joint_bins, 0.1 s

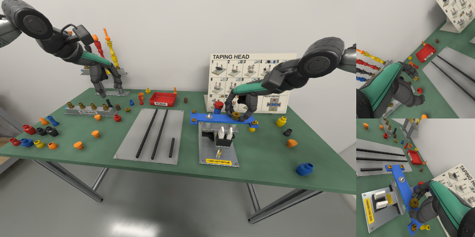R joints 131 60 -112 115 96 -54 17, 504 -146 150, -1 -1 -100, 79 62 -2, 32, tips 14 23 124, 24 71 126, 6 70 125, -10 41 58, -22 41 53. L joints 118 74 -86 108 86 -76 26, 527 305 215, -1 1 -100, -99 17 1, 56, tips 15 -11 125, 24 -82 126, 6 -82 125, -10 -40 66, -22 -39 59. Torso joints 207. Base. Head 7 31. Camera 164 11 409, 75 10 -65, 12 -99 -2

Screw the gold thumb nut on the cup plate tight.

110 124 149 112 151 111 78 86 128 128 128 128 128 128 129 128 128 128 129 131 128 129 130 130 128 129 127 129 126 128 150 128 128 128 128 128 128 128 128 128 128 128 128 128 128 128 125 128 128 128 128 128
